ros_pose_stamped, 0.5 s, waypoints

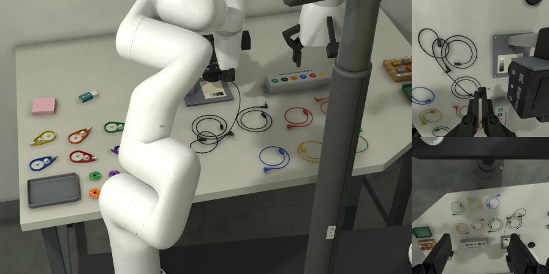R 378 -103 322, 0 0 -100, 0 100 0, 89. L 594 67 142, 11 -4 -99, 99 4 11, 4. Camera -845 284 1191, 75 -8 -66, -11 -99 -1
right_pose: {position: {x: 0.3777, y: -0.1031, z: 0.3217}, orientation: {x: 0.000, y: 1.000, z: 0.000, w: 0.001}}
right_gripper: {position: 0.0890}
left_pose: {position: {x: 0.5944, y: 0.0667, z: 0.1421}, orientation: {x: 0.692, y: 0.719, z: 0.022, w: 0.054}}
left_gripper: {position: 0.0044}

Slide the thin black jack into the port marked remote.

right_pose: {position: {x: 0.3777, y: -0.1032, z: 0.3216}, orientation: {x: 0.000, y: 1.000, z: 0.000, w: 0.000}}
left_pose: {position: {x: 0.6122, y: 0.0681, z: 0.1409}, orientation: {x: 0.694, y: 0.717, z: 0.018, w: 0.062}}
left_gripper: {position: 0.0000}
